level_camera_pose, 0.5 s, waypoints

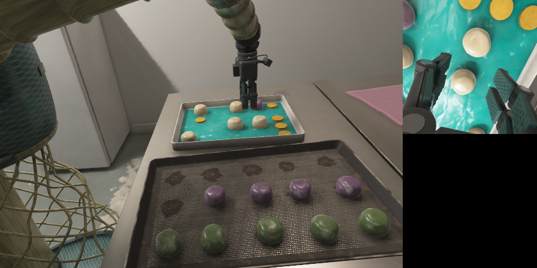R 124 386 891, -1 100 0, -4 0 -100, 62. Base. Camera 496, -5 49 87, 99 11 0
R531597473499600500496500400062 B500500500

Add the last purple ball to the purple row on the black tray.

R545602510500600500496500400062
